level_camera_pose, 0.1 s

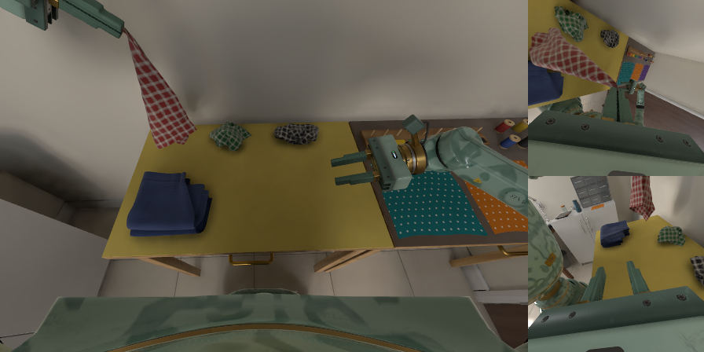R 167 369 243, -94 35 0, 0 0 100, 38. L -245 142 378, 76 64 8, 64 -77 5, 1. Base. Head 0 58. Camera 1304, 0 85 53, 100 0 0
R542592311406535500500500600038 L439536345576564508564423505001 B500500500 E500500

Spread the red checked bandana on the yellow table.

L442534344576564508564423505000
